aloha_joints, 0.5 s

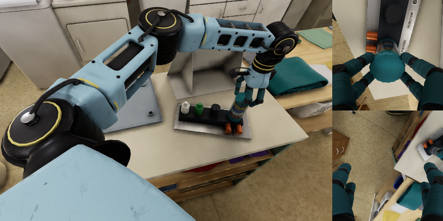R joints 139 7 -138 37 -33 110 108, 541 -179 488, 0 0 -100, 0 100 0, 112, tips 19 -66 131, 19 66 131, -19 66 131, -19 -66 131. L joints 97 23 -103 64 -80 83 86, 586 143 165, 0 0 -100, 70 72 0, 40, tips 19 27 130, 19 -29 131, -19 -29 130, -19 29 131. Torso joints 786. Base. Head 46 52. Camera 108 55 599, 42 44 -79, 72 -69 0
[1.688, 0.397, -1.800, 1.123, -1.397, 1.449, 1.502, 0.35, 0.019, 0.027, 0.130, 0.019, -0.029, 0.131, -0.019, -0.029, 0.130, -0.019, 0.029, 0.131, 2.417, 0.126, -2.411, 0.639, -0.576, 1.915, 1.888, 1.00, 0.019, -0.066, 0.131, 0.019, 0.066, 0.131, -0.019, 0.066, 0.131, -0.019, -0.066, 0.131, 0.786, 0.000, 0.000, 0.000, 0.806, 0.907]

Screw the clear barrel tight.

[1.660, 0.407, -1.752, 1.130, -1.435, 1.472, 0.447, 0.22, 0.019, 0.005, 0.123, 0.019, 0.006, 0.117, -0.019, 0.006, 0.117, -0.019, -0.006, 0.116, 2.422, 0.129, -2.411, 0.647, -0.576, 1.913, 1.891, 1.00, 0.019, -0.066, 0.131, 0.019, 0.066, 0.131, -0.019, 0.066, 0.131, -0.019, -0.066, 0.131, 0.786, 0.000, 0.000, 0.000, 0.804, 0.907]
